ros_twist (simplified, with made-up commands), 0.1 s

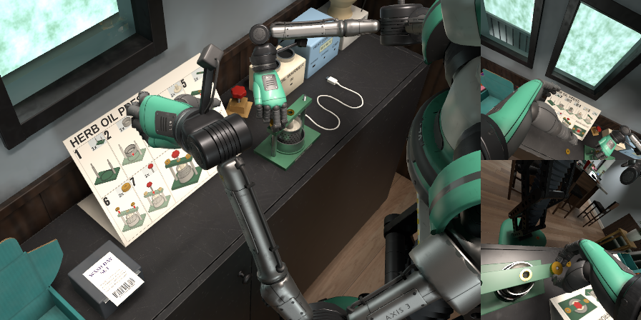R 379 -325 145, 0 0 -100, -42 91 0, 25, tips 15 27 124, 24 69 125, 6 66 125, -10 40 66, -22 39 60. L 495 66 544, 1 -84 -55, -100 -5 6, 96, tips 15 12 123, 21 -106 124, 4 -106 125, -13 -107 122, -28 -104 102. Base. Camera 275 697 1150, 12 -65 -75, -98 -19 0

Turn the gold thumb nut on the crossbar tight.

right_twist: {linear: {x: 0.003, y: -0.006, z: -0.003}, angular: {x: 0.00, y: 0.02, z: -2.08}}
right_gripper: {position: 0.009}
right_thumb: {thumb_x: 0.004, thumb_y: 0.059, thumb_z: -0.019}
right_index: {index_x: -0.001, index_y: -0.030, index_z: -0.009}
right_middle: {middle_x: 0.000, middle_y: -0.025, middle_z: -0.006}
right_ring: {ring_x: 0.000, ring_y: 0.000, ring_z: -0.010}
right_little: {little_x: 0.005, little_y: 0.000, little_z: -0.011}
left_twist: {linear: {x: 0.000, y: 0.000, z: 0.000}, angular: {x: 0.00, y: 0.00, z: 0.00}}
left_gripper: {position: 0.096}
left_thumb: {thumb_x: 0.000, thumb_y: 0.000, thumb_z: 0.000}
left_index: {index_x: 0.000, index_y: 0.000, index_z: 0.000}
left_middle: {middle_x: 0.000, middle_y: 0.000, middle_z: 0.000}
left_ring: {ring_x: 0.000, ring_y: 0.000, ring_z: 0.000}
left_little: {little_x: 0.000, little_y: 0.000, little_z: 0.000}
cmd_vel: {linear: {x: 0.000, y: 0.000}, angular: {z: 0.00}}
